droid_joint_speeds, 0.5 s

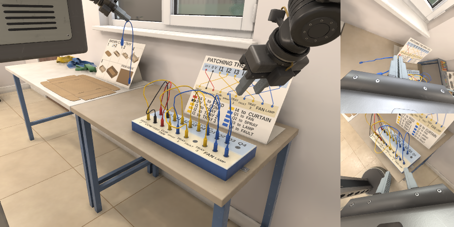R joints 91 88 -102 126 -44 9 68, 411 -369 1047, 32 56 -76, 86 -50 0, 36. L joints 105 71 -104 111 -35 -4 -47, 609 358 1170, 69 -42 -59, -15 -88 45, 2. Torso joints 830. Base. Camera -83 -600 1208, 66 64 -40, 70 -71 1

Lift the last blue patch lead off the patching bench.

[0.00, 0.00, 0.00, 0.00, 0.00, 0.00, 0.00, 0.67, 0.00, 0.00, 0.00, 0.00, 0.00, 0.00, 0.00, 1.00, 0.000, 0.000, 0.000, 0.000]
